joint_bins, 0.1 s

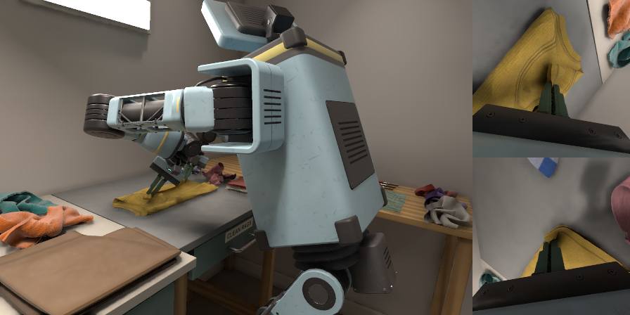R joints 102 39 -96 99 74 -54 -75, 545 -117 849, 24 34 -91, -61 -68 -41, 3. L joints 107 19 -108 111 53 -99 45, 467 114 859, 43 37 -83, 66 50 56, 4. Torso joints 434. Base. Camera -320 769 1192, 55 -81 -19, -82 -58 7

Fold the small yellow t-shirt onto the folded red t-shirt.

128 128 128 128 128 128 125 8 128 127 127 127 127 129 131 9 128 128 128 128
